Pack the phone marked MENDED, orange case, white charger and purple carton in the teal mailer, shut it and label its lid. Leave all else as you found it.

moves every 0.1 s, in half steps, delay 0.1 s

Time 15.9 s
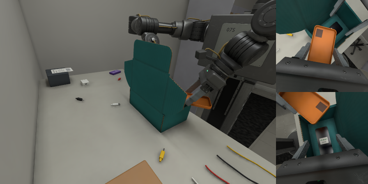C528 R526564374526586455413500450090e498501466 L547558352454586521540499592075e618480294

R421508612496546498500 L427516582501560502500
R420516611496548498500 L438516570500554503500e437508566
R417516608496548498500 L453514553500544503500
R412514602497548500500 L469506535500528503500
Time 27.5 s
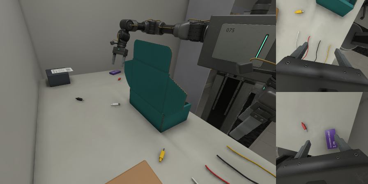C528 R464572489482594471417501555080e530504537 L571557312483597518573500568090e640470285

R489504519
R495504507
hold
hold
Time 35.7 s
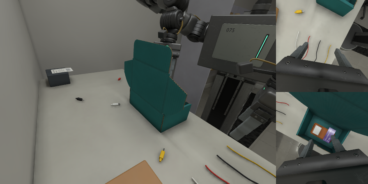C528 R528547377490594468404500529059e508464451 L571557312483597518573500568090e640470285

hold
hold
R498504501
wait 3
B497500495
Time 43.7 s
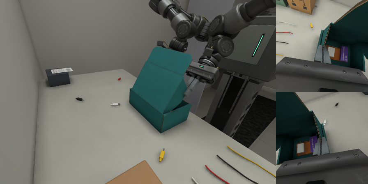C528 R519557397435564459448502585002e529471455 L547557353443572461443498582002e598463338

R505514503495500507500e519496459 L505512503495500507500e490496539
L503506503497500503500
hold
R501504502502500499500 L500502500
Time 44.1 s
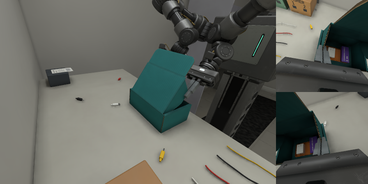C528 R519559397432559457447502585002e532470446 L548558353439568459443499582002e595463346

hold
hold
L500502500500500500540
L500502500500500500540
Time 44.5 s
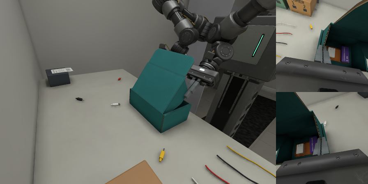C528 R519559398432559457447502585002e532470446 L548558353439568459443498582002e595463346

L500502500500498500540
L501502502499498498540
L501502502499500498540
L500502500500500500533
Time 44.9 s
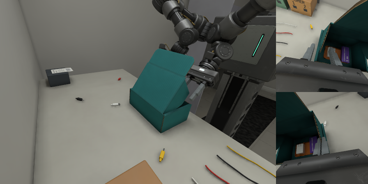C528 R519559398432559457447502585002e532470446 L548558353440568459443499582054e595463346

hold
hold
hold
L502500499
hold
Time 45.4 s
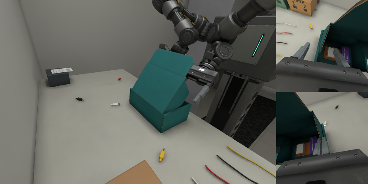C528 R519559398432559457447502585002e532470446 L548558353439568459443499582080e595463346

hold
L505498503
L525476508506496501500
L545454508513490500500e536436500
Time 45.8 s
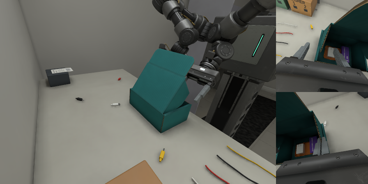C528 R519559398432559457447502585002e532470446 L549557354440568459442498582080e595463346

L550448475530478499500e565430440
L545456441546466499500e590448373
L529458428556458499500
L512452432558456499500
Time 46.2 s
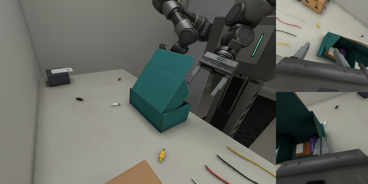C528 R519559398432559457447501585002e532470446 L558547347447577466428480567080e607451334

L482434453558458499500
L455420472556458499500
L430410492553460499500
L415410509553460499500e503494503
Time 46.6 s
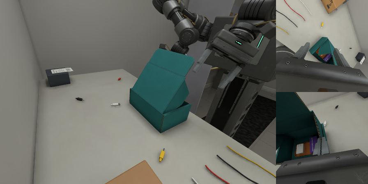C528 R519559398432560457448501585002e532470446 L553532338455588485413460528080e626449311

L414428533553460499500e477502519
L416452558556458499500e458516524
L418484587555458502500
L424506603554458503500
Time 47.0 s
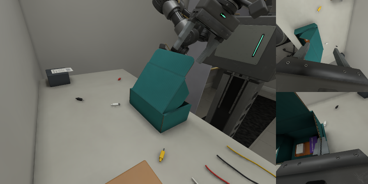C528 R519559398432560457447501585002e532470446 L535518346457590508410459485080e623450314

L433518605549460504500
L449520593542468505500
L483524575527480504500
L518528555e493514498
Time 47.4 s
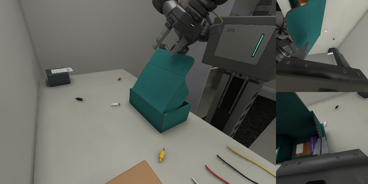C528 R519559398432560457447501585002e533470446 L523521367451583525420468450080e611461317

L534538539e499510493
L531550529e498518488
L524564520502502499500e493528488
L514570512
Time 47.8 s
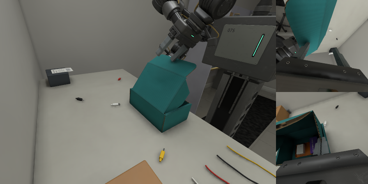C528 R520559398432559456447502585002e532471446 L528528375450582526421468448080e610464316

L507564505
L504554502
L503534500
L503514500
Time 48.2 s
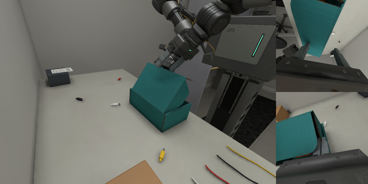C528 R519559398432559456447502585002e532471446 L529539376450582527421469447080e608471314

L502488499
L502468499
L502456490
L503458482
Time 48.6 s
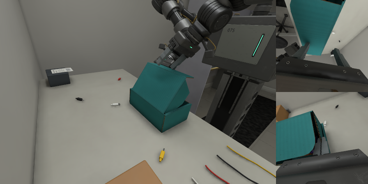C528 R519559398433560457447502585002e532470447 L530535376451583527420469448080e608470314

L504472479
L505488483
L504498492
hold
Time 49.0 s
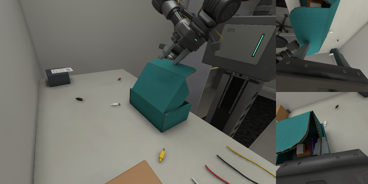C528 R520559398433560457447502585002e532470447 L531529372450583527420469448080e611466313

L502502499
hold
R500502500500500500540
R500502500500500500540
R502502499501500502540
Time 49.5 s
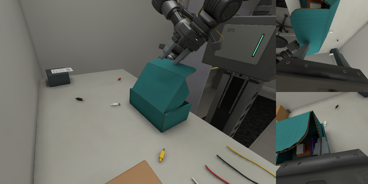C528 R519559398433560457447502585002e532470447 L531529372450583527420469448080e612466313

R502502499501500502540
R500502500500500500540
R500502503500502500540
R500502503500502500540
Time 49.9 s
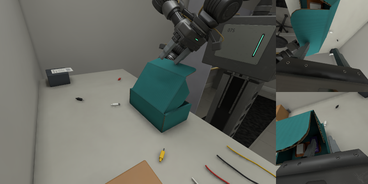C528 R520559398432560457447502585042e532470446 L531529372450583527420469448080e612466313

R500502500500500500540
R500502500500500500540
R500502500500500500540
R500502500500500500540
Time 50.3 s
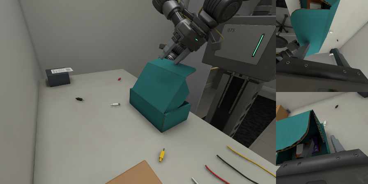C528 R520559398432560457448502585064e532470446 L531529372450583527420469448080e612466313

R500502500500500500528
hold
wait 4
R501502502
R505502503502500499500
